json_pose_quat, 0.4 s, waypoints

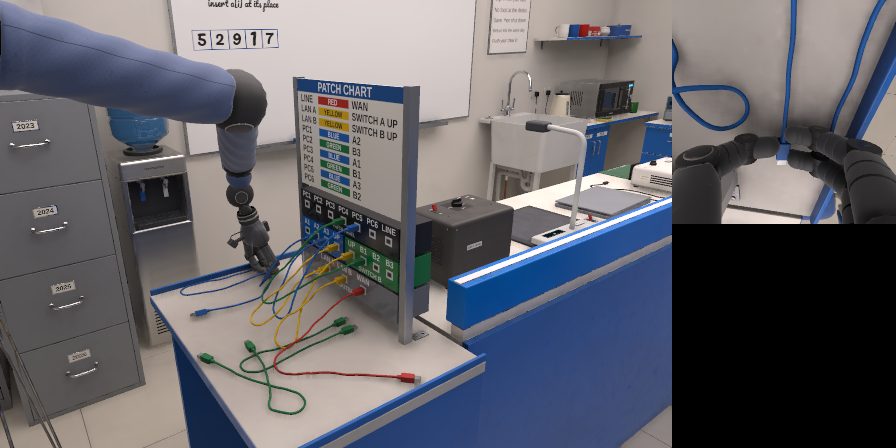R 823 195 811, 23 -5 -97, -2 100 -6, 6, tips 0 -17 158, 15 10 160, -15 15 159. Base. Camera 182 -1051 1464, 55 76 -34, 80 -59 -2
{"arm": {"position": [0.823, 0.195, 0.811], "rotation": [0.116, -0.012, 0.993, -0.027], "gripper": 0.006, "thumb": [0.000, -0.017, 0.158], "index": [0.015, 0.010, 0.160], "middle": [-0.015, 0.015, 0.159]}, "base": [0.000, 0.000, 0.000]}

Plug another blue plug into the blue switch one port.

{"arm": {"position": [0.809, 0.193, 0.864], "rotation": [0.116, -0.012, 0.993, -0.028], "gripper": 0.000, "thumb": [0.000, -0.004, 0.151], "index": [0.015, -0.002, 0.154], "middle": [-0.015, 0.003, 0.155]}}
